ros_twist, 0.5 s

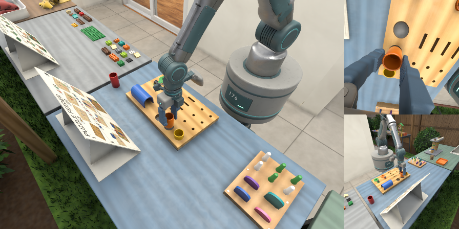R 514 -84 88, -1 2 -100, -100 1 1, 41. Base. Camera 853 294 729, -41 -47 -78, -76 65 1

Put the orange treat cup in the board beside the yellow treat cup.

twist: {linear: {x: 0.000, y: -0.002, z: -0.003}, angular: {x: 0.00, y: 0.00, z: 0.00}}
gripper: {position: 0.035}
cmd_vel: {linear: {x: 0.000, y: 0.000}, angular: {z: 0.000}}
